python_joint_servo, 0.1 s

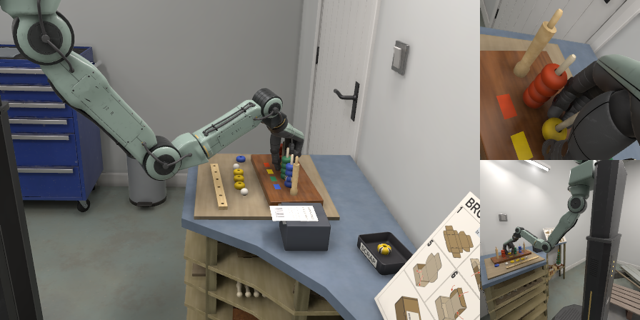R joints -20 31 85 12 -82 -18, 693 289 885, 0 0 -100, 76 65 0, 25, tips 20 33 148, 31 78 150, 8 77 149, -13 52 68. Torso joints 607. Base. Camera 391 -1043 1474, 11 91 -39, 99 -10 4
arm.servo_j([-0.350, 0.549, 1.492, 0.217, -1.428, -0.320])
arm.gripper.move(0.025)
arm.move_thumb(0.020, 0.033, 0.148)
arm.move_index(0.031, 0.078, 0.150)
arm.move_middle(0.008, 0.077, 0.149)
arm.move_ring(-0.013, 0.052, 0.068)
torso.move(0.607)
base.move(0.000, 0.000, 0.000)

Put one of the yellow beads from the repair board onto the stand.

arm.servo_j([-0.351, 0.536, 1.481, 0.217, -1.401, -0.325])
arm.gripper.move(0.010)
arm.move_thumb(0.021, 0.047, 0.145)
arm.move_index(0.030, 0.070, 0.148)
arm.move_middle(0.008, 0.073, 0.148)
arm.move_ring(-0.014, 0.051, 0.068)
